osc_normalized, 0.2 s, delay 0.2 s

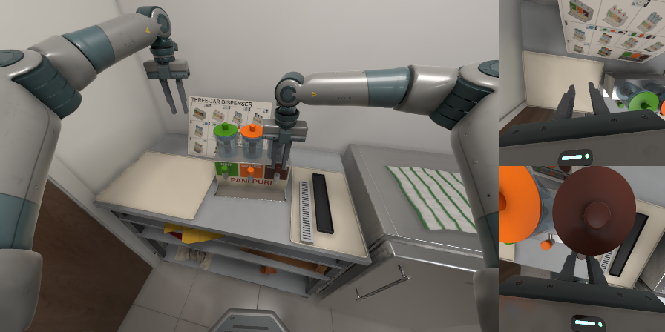R 589 -84 182, 0 0 -100, -6 -100 0, 25. L 759 298 305, 0 0 -100, 11 -99 0, 34. Base. Head 2 42. Camera 140 4 582, 74 3 -67, 4 -100 0

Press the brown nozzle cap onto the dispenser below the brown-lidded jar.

[0.000, 0.000, 0.000, 0.000, 0.000, 0.000, 1.00, 0.000, 0.000, 0.000, 0.000, 0.000, 0.000, 0.47, 0.000, 0.000, 0.000, 0.000, 0.000]
